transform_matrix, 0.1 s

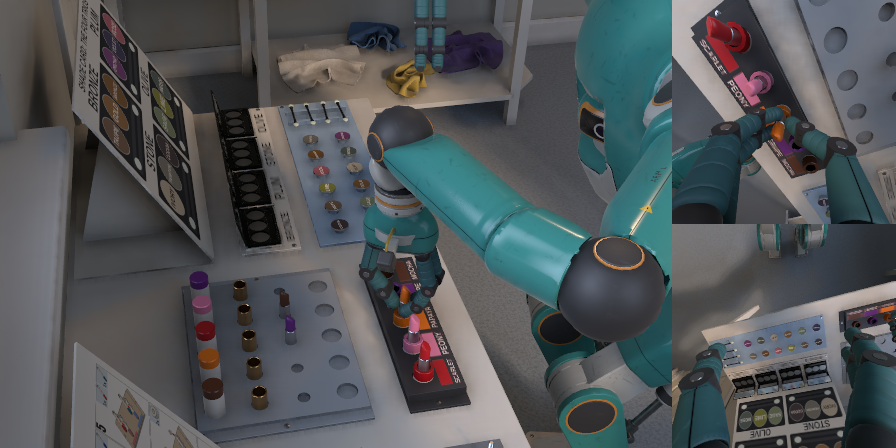R 385 -49 256, 0 0 -100, 0 100 0, 126, tips 0 -75 146, 12 74 147, -12 74 147. L 429 270 49, -4 1 -100, 94 -33 -4, 3, tips 0 9 145, 12 -9 146, -12 -13 146. Camera 518 1133 816, -1 -80 -60, -100 1 0
right matrix: -1.000 0.002 0.000 0.385 0.002 1.000 0.000 -0.049 0.000 0.000 -1.000 0.256; gripper: 0.126; thumb: 0.000 -0.075 0.146; index: 0.012 0.074 0.147; middle: -0.012 0.074 0.147
left matrix: 0.334 0.942 -0.043 0.429 0.943 -0.334 0.011 0.270 -0.003 -0.044 -0.999 0.049; gripper: 0.003; thumb: 0.000 0.009 0.145; index: 0.012 -0.009 0.146; middle: -0.012 -0.013 0.146

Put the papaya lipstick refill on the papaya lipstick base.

right matrix: -1.000 0.001 0.000 0.385 0.001 1.000 0.000 -0.048 0.000 0.000 -1.000 0.256
left matrix: 0.334 0.942 -0.042 0.429 0.943 -0.334 0.011 0.270 -0.004 -0.043 -0.999 0.044; gripper: 0.000; thumb: 0.000 0.005 0.144; index: 0.012 -0.007 0.145; middle: -0.012 -0.009 0.144
